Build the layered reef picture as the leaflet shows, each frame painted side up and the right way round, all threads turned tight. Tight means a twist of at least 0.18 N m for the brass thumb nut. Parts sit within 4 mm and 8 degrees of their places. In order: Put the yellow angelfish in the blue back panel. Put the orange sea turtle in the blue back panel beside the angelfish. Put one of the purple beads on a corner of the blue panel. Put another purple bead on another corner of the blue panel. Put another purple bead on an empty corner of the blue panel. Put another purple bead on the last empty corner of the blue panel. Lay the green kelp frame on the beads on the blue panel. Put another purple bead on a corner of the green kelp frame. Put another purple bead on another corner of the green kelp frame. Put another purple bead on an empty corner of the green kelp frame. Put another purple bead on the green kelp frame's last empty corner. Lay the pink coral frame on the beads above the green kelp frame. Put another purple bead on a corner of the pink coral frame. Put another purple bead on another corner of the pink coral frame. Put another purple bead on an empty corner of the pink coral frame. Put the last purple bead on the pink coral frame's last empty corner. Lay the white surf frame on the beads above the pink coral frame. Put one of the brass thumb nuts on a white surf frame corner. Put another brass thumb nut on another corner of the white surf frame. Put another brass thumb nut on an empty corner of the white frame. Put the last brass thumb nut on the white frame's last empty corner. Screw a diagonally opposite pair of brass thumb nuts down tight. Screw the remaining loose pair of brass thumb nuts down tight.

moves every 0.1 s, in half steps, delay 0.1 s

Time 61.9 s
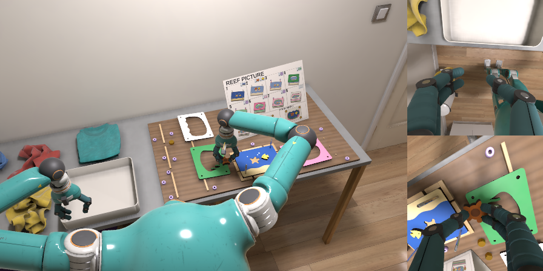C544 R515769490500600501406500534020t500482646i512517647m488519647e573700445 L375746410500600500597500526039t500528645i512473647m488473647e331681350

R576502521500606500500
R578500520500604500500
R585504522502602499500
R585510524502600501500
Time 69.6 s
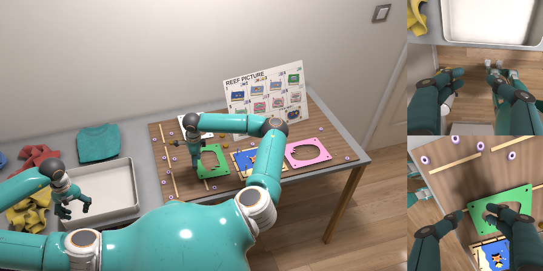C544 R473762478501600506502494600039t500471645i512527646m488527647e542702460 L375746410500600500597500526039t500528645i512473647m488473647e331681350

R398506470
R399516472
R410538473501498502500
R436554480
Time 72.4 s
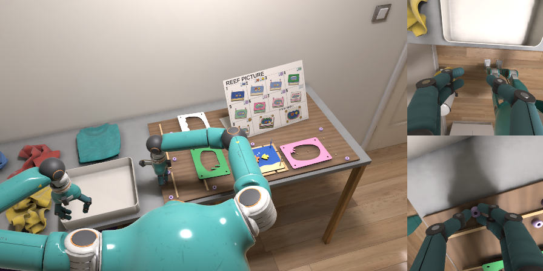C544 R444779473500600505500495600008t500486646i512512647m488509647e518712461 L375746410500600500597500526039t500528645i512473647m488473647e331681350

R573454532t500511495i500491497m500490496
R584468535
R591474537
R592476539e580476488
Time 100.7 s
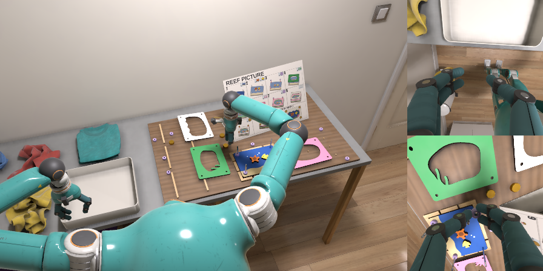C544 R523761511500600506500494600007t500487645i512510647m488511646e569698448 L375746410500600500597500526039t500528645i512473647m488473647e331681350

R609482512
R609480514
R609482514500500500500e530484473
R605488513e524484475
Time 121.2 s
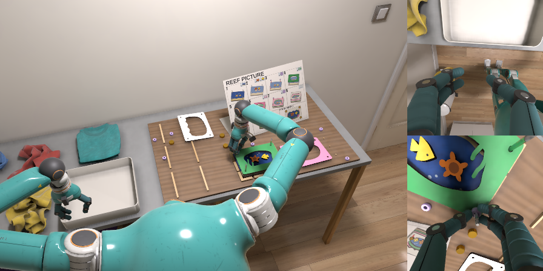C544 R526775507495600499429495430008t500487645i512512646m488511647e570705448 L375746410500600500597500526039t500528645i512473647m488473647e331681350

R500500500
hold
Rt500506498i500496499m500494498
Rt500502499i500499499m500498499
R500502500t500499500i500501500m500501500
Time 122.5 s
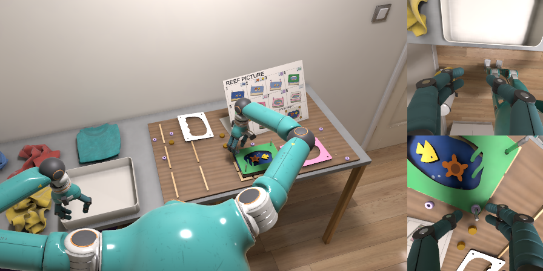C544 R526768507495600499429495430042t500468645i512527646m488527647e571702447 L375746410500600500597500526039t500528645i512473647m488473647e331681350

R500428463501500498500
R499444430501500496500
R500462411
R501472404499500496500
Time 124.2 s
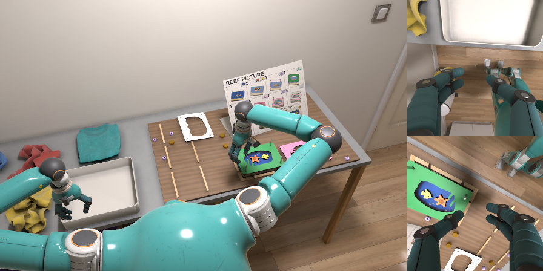C544 R526752478500600500429500430040t500471645i512527646m488527647e586689434 L375747410500600500596500527039t500528645i512473647m488473647e333681350

B498489505
B498487506
B498485507
B497483507
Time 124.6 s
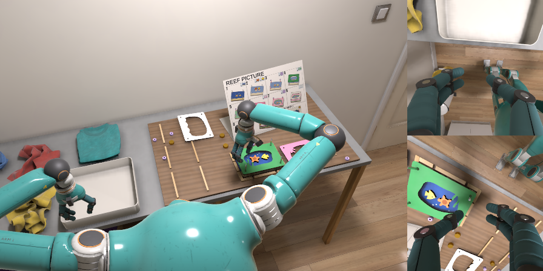C544 R529752479500600500430500429040t500471645i512527646m488527647e590689437 L380746409500600500596500528039t500528645i512473647m488473647e339681348

B497481508
B497479510
B497477511
B496475511
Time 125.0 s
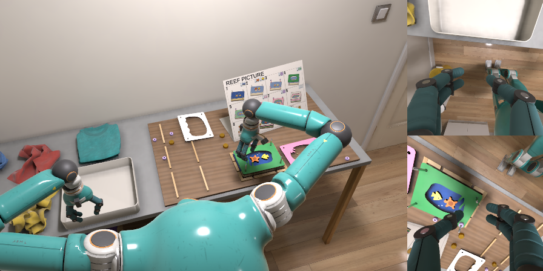C544 R535752482500600500432500427040t500471645i512527646m488527647e597689441 L387746407500600500595500531039t500528645i512473647m488473647e348681345

B496474512
B496472512
B496470513
B495469514
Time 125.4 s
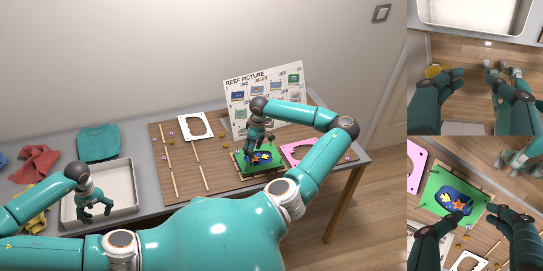C544 R542752485500600500435500424040t500471645i512527646m488527647e606689447 L397746406500600500594500534039t500528645i512473647m488473647e361681342

B495468515
B495466515
B495465516
B495464516
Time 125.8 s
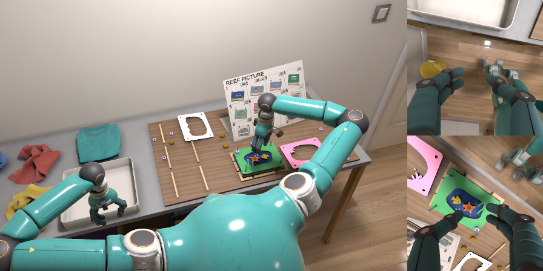C544 R550752490500600500438500421040t500471645i512527646m488527647e616689455 L409746404500600500592500538039t500528645i512473647m488473647e376681339

B495463517
B494462517
B494461517
B494461517
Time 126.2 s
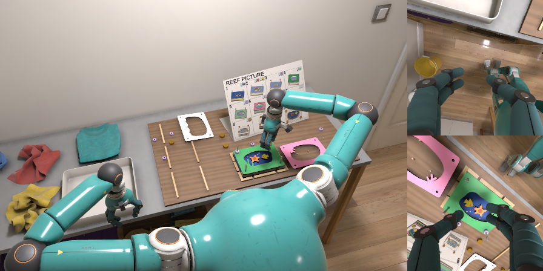C544 R560752496500600500442500418040t500471645i512527646m488527647e627689464 L423746403500600500590500543039t500528645i512473647m488473647e394681336

B495461518
B495460518
B494460518
B494460519
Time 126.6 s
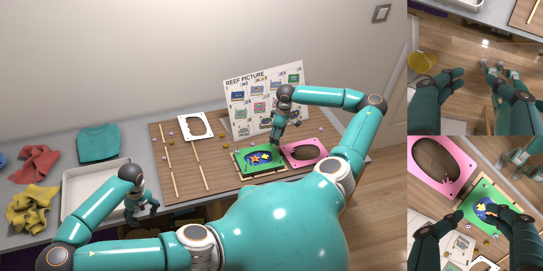C544 R569752503500600500447500415040t500471645i512527646m488527647e638689475 L438747403500600500588500548039t500528645i512473647m488473647e412681334

B494459519
B494459518
B494459518
B494460518
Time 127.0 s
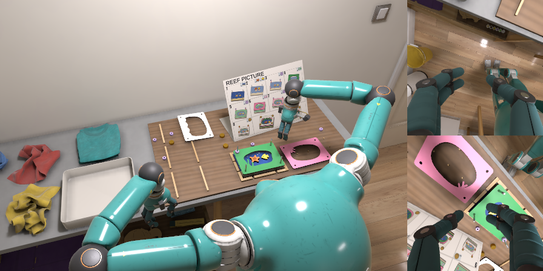C544 R579752511500600500452500413040t500471645i512527646m488527647e649689487 L454746403500600500585500553039t500528645i512473647m488473647e431681333

B494461518
B495461518
B495462517
B495463517
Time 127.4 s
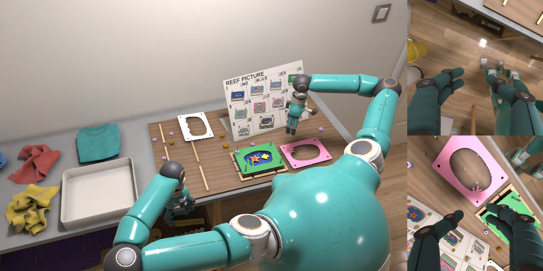C544 R587752519500600500456500410040t500471645i512527646m488527647e659689498 L468746404500600500582500557039t500528645i512473647m488473647e450681333

B494464516
B494464516
B495465516
B495467515
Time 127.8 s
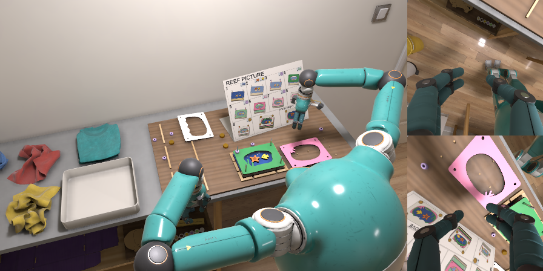C544 R595752526500600500461500408040t500471645i512527646m488527647e668689509 L482746406500600500579500561039t500528645i512473647m488473647e467681334

B495468514
B496469514
B496471513
B496473512
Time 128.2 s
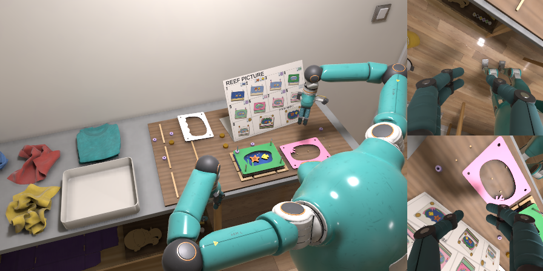C544 R602752533500600500465500406040t500471645i512527646m488527647e674689519 L494746408500600500576500565039t500528645i512473647m488473647e481681336

B496474512
B496476511
B497478510
B497480509
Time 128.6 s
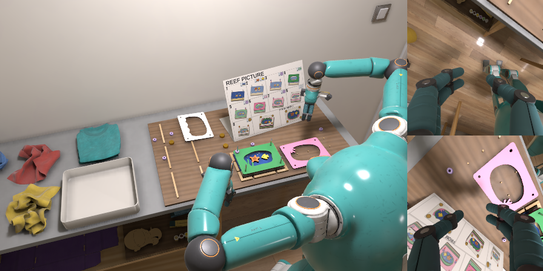C544 R606752539500600500468500405040t500471645i512527646m488527647e679689527 L503746410500600500574500567039t500528645i512473647m488473647e492681337

B497482508
B497484507
B498486506
B498488506
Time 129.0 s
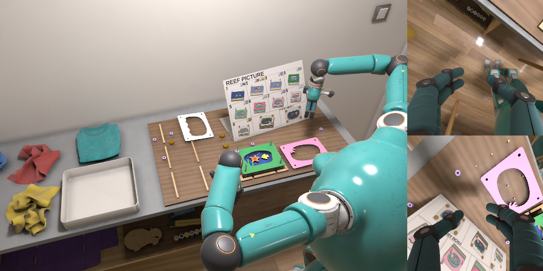C544 R610752543500600500470500404040t500471645i512527646m488527647e683689533 L509746412500600500572500569039t500528645i512473647m488473647e500681339

B499490505
B499492504
B499494502
hold
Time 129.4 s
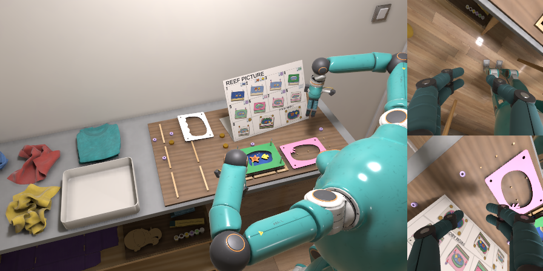C544 R611752545500600500472500404040t500471645i512527646m488527647e684689536 L512746413500600500571500570039t500528645i512473647m488473647e504681339

hold
hold
R513510501
R532524502498500501500
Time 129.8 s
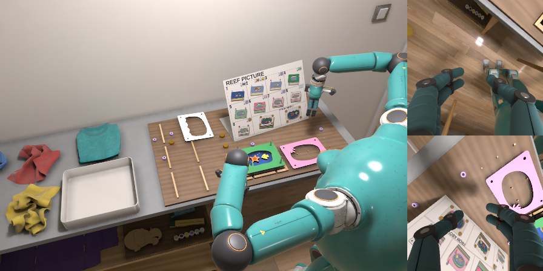C544 R611752545500600500472500404040t500471645i512527646m488527647e686689535 L512746413500600500571500570039t500528645i512473647m488473647e504681339

R552538502
R568550504496500501500
R574560505494500502500
R573564503495502504500
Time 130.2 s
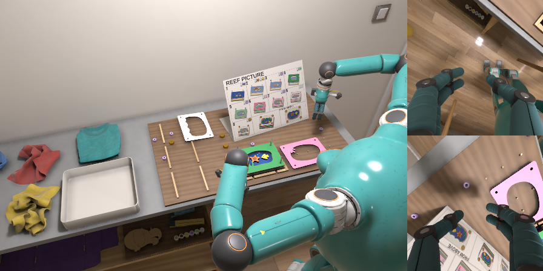C544 R624762546500600498472498404040t500471645i512527646m488527647e696688530 L513746413500600500571500570039t500528645i512473647m488473647e504681339

R559564503
R538556502498500501500
R519536501
hold
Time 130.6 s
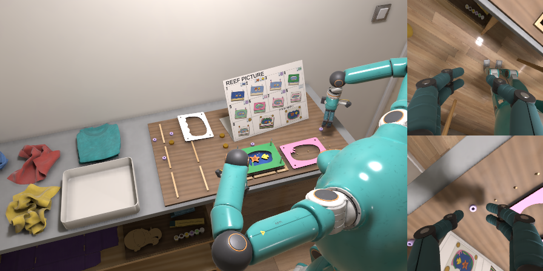C544 R635775546499600495472495404040t500471645i512527646m488527647e701688528 L513746413500600500571500570039t500528645i512473647m488473647e504681339

hold
hold
hold
R491516505t500503500i500497500m500496500
R482534509t500504500i500496500m500495500
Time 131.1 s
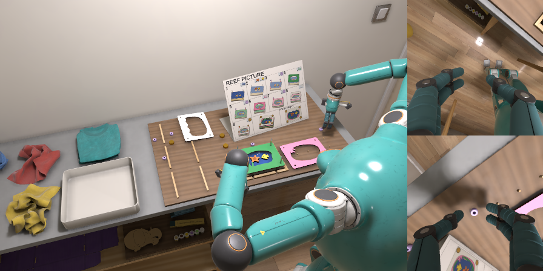C544 R635775547499600495472495404039t500471645i512527646m488527647e700689528 L513746413500600500571500570039t500528645i512473647m488473647e504681340

R482540509t500504500i500496500m500495500
R488534508t500504501i500496501m500495500
R493524504t500504501i500496501m500495500
R499512502t500505500i500495500m500495500
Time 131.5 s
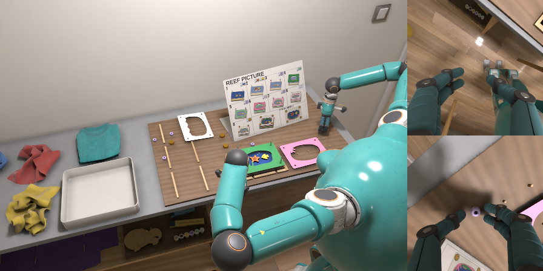C544 R631783549499600495472495404029t500476646i512523647m488521647e696694531 L513746413500600500571500570039t500528645i512473647m488473647e504681340

R500504500t500506500i500494500m500495500
Rt500506500i500494500m500495500
R499502498t500506500i500495500m500495500
Rt500506500i500494500m500495500
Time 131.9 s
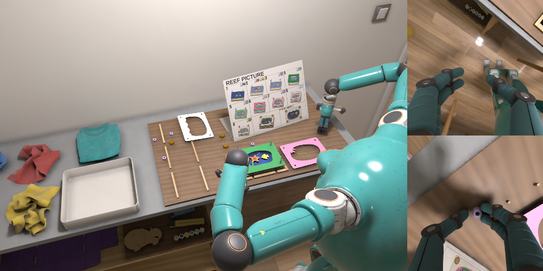C544 R631784549499600496472495404018t500481646i512516647m488515647e696694531 L513746413500600500571500570039t500528645i512473647m488473647e504681340

Rt500507500i500494500m500495500
Rt500507499i500494500m500495500
Rt500508499i500494500m500494500
Rt500505498i500497499m500498499
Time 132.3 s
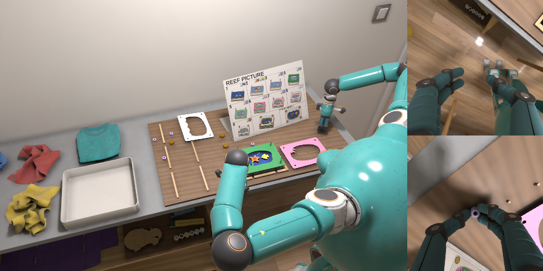C544 R631784549499600496472496404009t500485647i512511648m488511647e696694531 L513746413500600500571500570039t500528645i512473647m488473647e504681340

Rt500508496i500494497m500496497
Rt500512494i500492495m500493496
R499500498t500513494i500491495m500492496
R499482498t500512495i500491496
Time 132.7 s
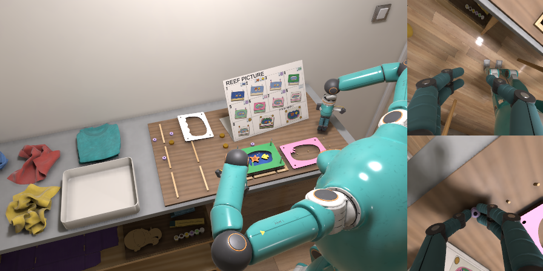C544 R631784549499600495472495404007t500486646i512510647m488510646e696695531 L513746413500600500571500570039t500528645i512473647m488473647e504681340

R493462498m500492497
R470448488
R445444474
R423450461e454502523
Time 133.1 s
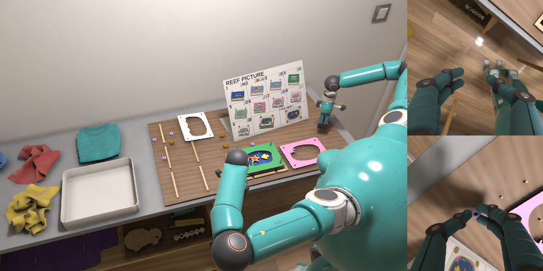C544 R627775547498600495472495404007t500486645i512510646m488510646e694693532 L513746413500600500571500570039t500528645i512473647m488473647e504681340

R413460455
R409468455
R409470455
R406470453
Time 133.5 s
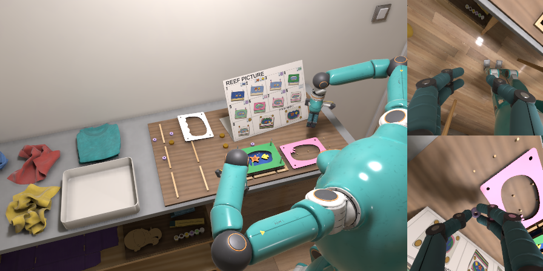C544 R608767537498600495471495404007t500486645i512510646m488510646e679696538 L513746413500600500571500570039t500528645i512473647m488473647e504681340

R406470453
R406472453e402506514
R406472453502498499500
R406474453
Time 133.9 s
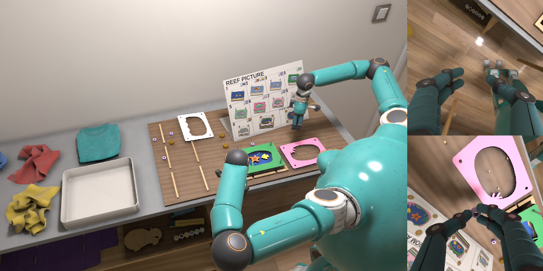C544 R587761527498600495471495404007t500486645i512510646m488510646e658698541 L513746413500600500571500570039t500528645i512473647m488473647e504681340

R411478454500500500500
R423494461
R445512472
R469514484
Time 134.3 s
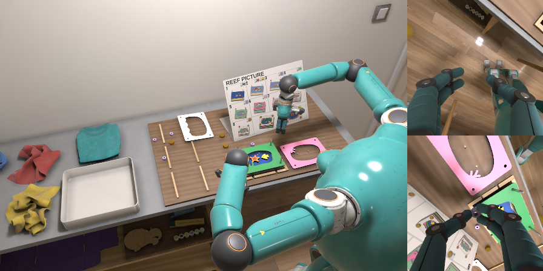C544 R569758518499600495472495404007t500486645i512510646m488510646e640700540 L513746413500600500571500570039t500528645i512473647m488473647e504681340

hold
hold
hold
hold
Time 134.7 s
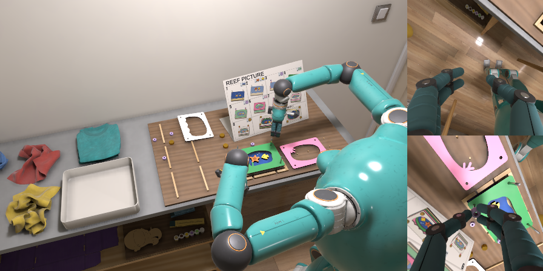C544 R567759517499600496472495404007t500486645i512510646m488510646e639701540 L513746413500600500571500570039t500528645i512473647m488473647e504681340

R490510503
R481520505501500502500
R483524505
R488522503
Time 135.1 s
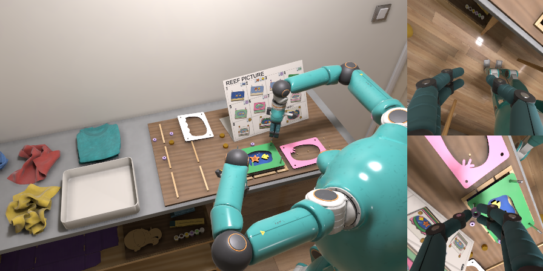C544 R564762518498600496472495404007t500486645i512510646m488510646e637703539 L513746413500600500571500570039t500528645i512473647m488473647e504681340

R494520502
R498520501
R500526500e502506499
R500534500
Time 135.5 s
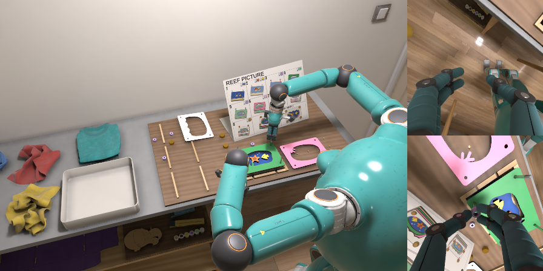C544 R563766518498600496472495404007t500486645i512510646m488510646e636705539 L513746413500600500571500570039t500528645i512473647m488473647e504681340

R500538500
R499538498
R499528498
R500518500
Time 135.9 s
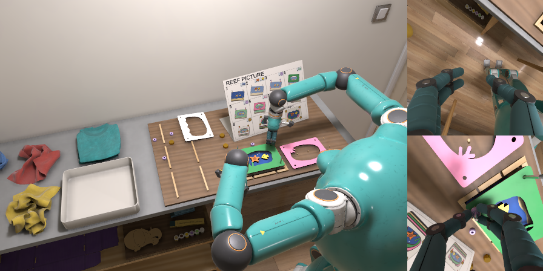C544 R563774518498600496472495404007t500486645i512510646m488509646e636708538 L513746413500600500571500570039t500528645i512473647m488473647e504681340

R500508500
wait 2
R500502500t500508497i500493497m500494497
Rt500503499i500497499m500498499
Rt500499500i500501500m500501500
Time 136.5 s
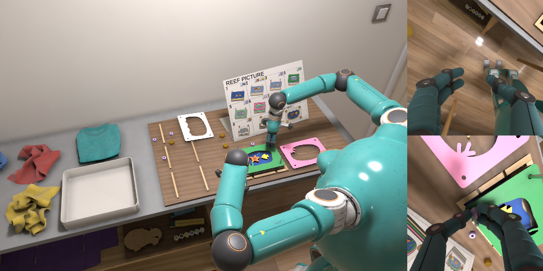C544 R563776518498600496472495404008t500486646i512511647m488510646e636709538 L513746413500600500571500570039t500528645i512473647m488473647e504681340

Rt500498500i500502500m500502500
Rt500497500i500503500m500503500
R500498500t500495500i500504500m500504500
R500480500t500486500i500514500m500514500
R502458501t500484500i500514500m500515500
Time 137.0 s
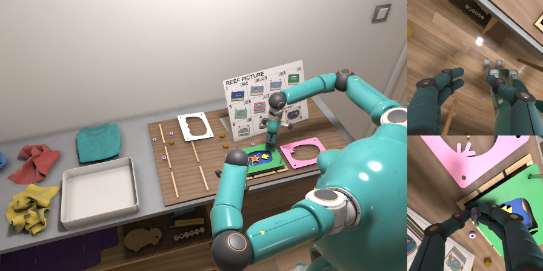C544 R563775518498600496472495404016t500482645i512515647m488514646e636708538 L513747413500600500571500570039t500528645i512473647m488473647e504681340

R508432508500504500500t500491500m500511500
R521420515500506500500t500498500
R549442534500512500500
R577474554500518500500e587472514
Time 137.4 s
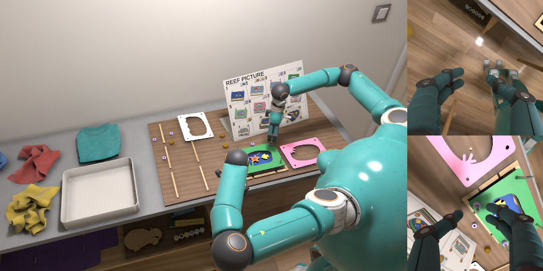C544 R567761520497600496469495405040t500471646i512527647m488527646e643701540 L513746413500600500571500570039t500528645i512473647m488473647e504681339

R590494564498520499500
R592502564498522499500
R590506562500524500500
R590506562500526500500
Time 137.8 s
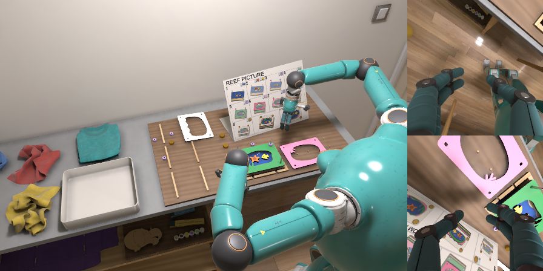C544 R586760534496600496454495412040t500471646i512528647m488527646e665697541 L513746413500600500571500570039t500528645i512473647m488473647e504681339

R590508564499526498500
R593508566499528498500
R590508564499528498500e574472476
R590508564500530500500
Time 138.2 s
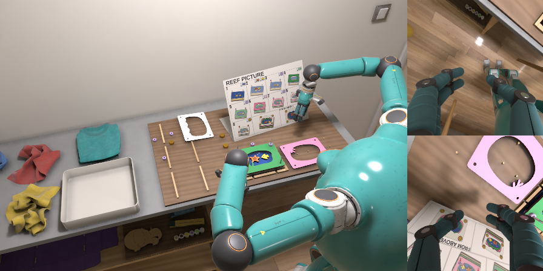C544 R606761548496600496437495423040t500471646i512528647m488527646e683693537 L513746413500600500571500570039t500528645i512473647m488473647e504681339

R590506564502530499500
R592508564499530498500
R590506564499528498500
R587508567500528500500
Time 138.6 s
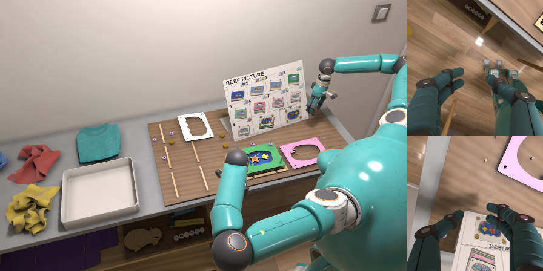C544 R626763561496600497421495439040t500471646i512528647m488527646e695689531 L513746413500600500571500570039t500528645i512473647m488473647e504681340

R574512579500528500500
R552514590502528499500
R505518594501526498500
R463520591499522498500
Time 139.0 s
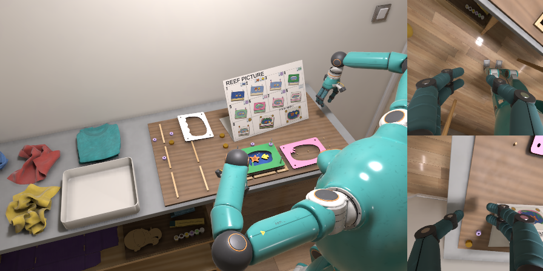C544 R641765579495600498410495457040t500471646i512528647m488527646e694692532 L513746413500600500571500570039t500528645i512473647m488473647e504681340

R432524583500522500500e403546545
R421528574502520499500
R430534556504516499500
R450540538502512499500
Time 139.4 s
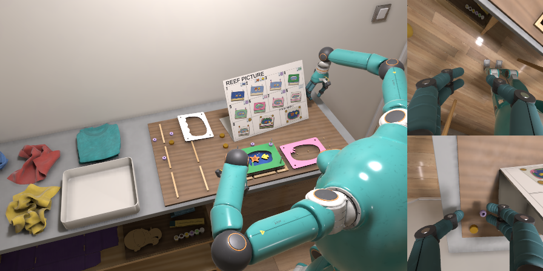C544 R627771596495600497404494471040t500471646i512528647m488527646e673702540 L513746413500600500571500570039t500528645i512473647m488473647e504681340

R472528520502506499500
hold
hold
R500500500
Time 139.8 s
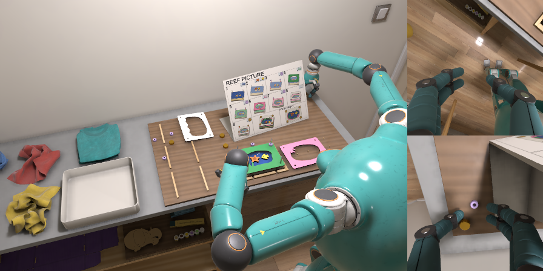C544 R622775600495600498403495475040t500471646i512528647m488527646e667705541 L513746413500600500571500570039t500528645i512473647m488473647e504681340

hold
hold
R501516498t500504500i500496500m500496500
R505530496t500505500i500495500m500495500
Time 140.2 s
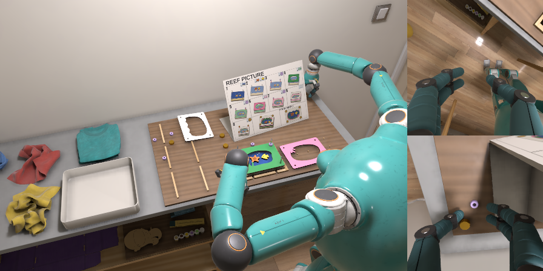C544 R622777600495600499403495475038t500472646i512527647m488526646e667706541 L513746413500600500571500570039t500528645i512473647m488473647e504681340

R505536495t500505500i500495500
R503532497t500505500i500495500m500495500
R501524498t500505500i500495500m500495500
R500512500t500505500i500495500m500495500
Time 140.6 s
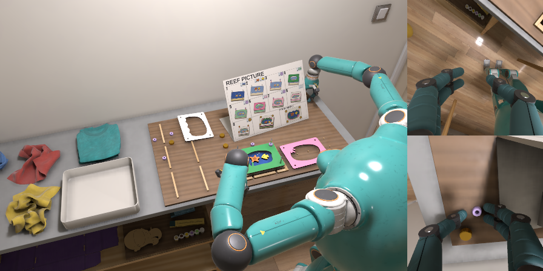C544 R623783599495600499403495475025t500479646i512521647m488520646e668709541 L513746413500600500571500570039t500528645i512473647m488473647e504681340

Rt500505500i500495500m500495500
Rt500505500i500495500m500495500
R498504499t500505500i500495500m500495500
R498504499t500506500i500495500m500495500
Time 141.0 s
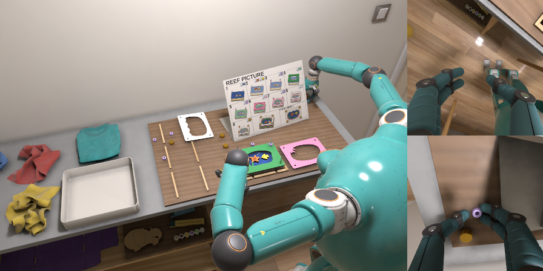C544 R624783599495600499403495475016t500482646i512515647m488515646e668709541 L513746413500600500571500570039t500528645i512473647m488473647e504681340

Rt500506499i500495500m500495500
Rt500507499i500495500m500495500
Rt500507499i500494500m500495500
Rt500504498i500498499m500499499
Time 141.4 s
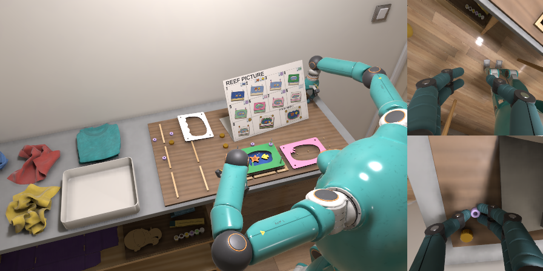C544 R624783599496600499403495475010t500484647i512511647m488510647e668709541 L513746413500600500571500570039t500528645i512473647m488473647e504681340

R496502499t500508497i500496498m500496498
R498486499t500512494i500494496m500493496
R503466495t500512495i500492497m500492497
R525446479i500493497
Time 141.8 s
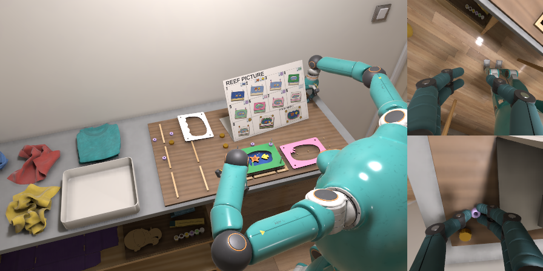C544 R624780599495600499403495475007t500486645i512510646m488510646e669707541 L513746413500600500571500570039t500528645i512473647m488473647e504681340

R547442460m500492497e577446485
R566448445
R571458433
R561464421
